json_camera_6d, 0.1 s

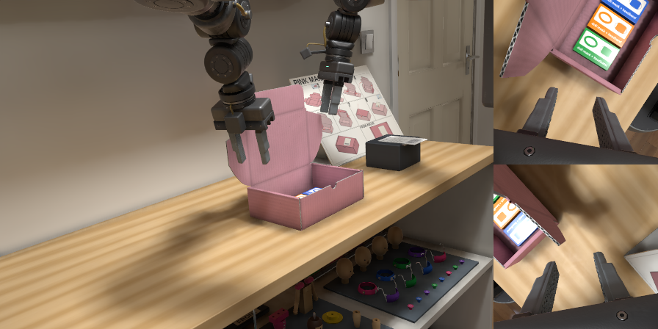R 214 -145 1222, -14 97 19, -24 -22 94, 44. L 13 -16 951, 22 85 49, 89 4 -46, 44. Base. Camera 384, -9 -96 -25
{"right": {"position": [0.214, -0.145, 1.222], "rotation": [-0.960, -0.085, -0.268, -0.244, -0.224, 0.944], "gripper": 0.044}, "left": {"position": [0.013, -0.016, 0.951], "rotation": [0.411, -0.533, 0.740, 0.885, 0.040, -0.463], "gripper": 0.044}, "base": [0.000, 0.000, 0.000]}

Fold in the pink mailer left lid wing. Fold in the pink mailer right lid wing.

{"right": {"position": [0.214, -0.145, 1.223], "rotation": [-0.960, -0.086, -0.268, -0.243, -0.224, 0.944], "gripper": 0.044}, "left": {"position": [-0.033, -0.036, 0.953], "rotation": [0.294, -0.512, 0.807, 0.940, 0.002, -0.341], "gripper": 0.044}, "base": [0.000, 0.000, 0.000]}
